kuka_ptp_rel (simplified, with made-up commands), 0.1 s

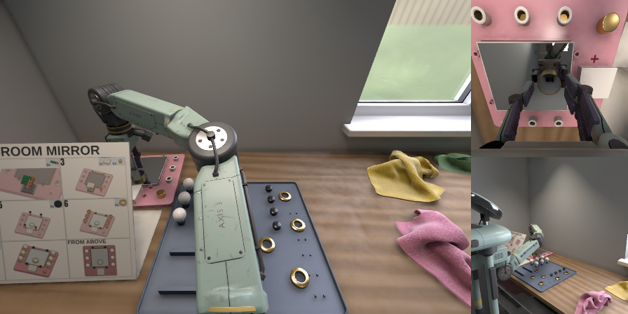R joints -1 110 -94 62 -70 96 149, 758 341 58, 0 0 -100, -100 -7 0, 56. Torso joints 513. Base. Camera 244 0 461, 83 0 -56, 0 -100 0

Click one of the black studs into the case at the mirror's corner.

PTP_REL {A1 0.00, A2 0.12, A3 0.10, A4 -0.03, A5 0.04, A6 0.14, A7 0.01}
SET_torso({t1 10.2})
